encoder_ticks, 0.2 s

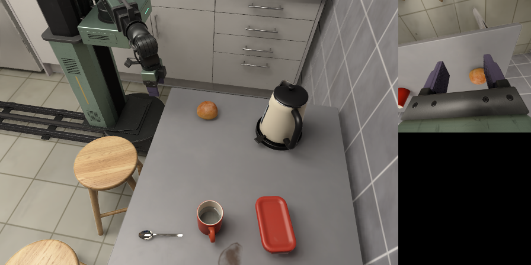R joints 53 33 33 3 -88 -53, 345 -370 151, 7 0 -100, -1 100 0, 64. Torso joints 594. Camera 667 -1144 896, -12 61 -78, 98 19 -1
2646,33,33,2082,1051,1444,64,594

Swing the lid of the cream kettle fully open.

2625,40,40,2149,1107,1454,52,594
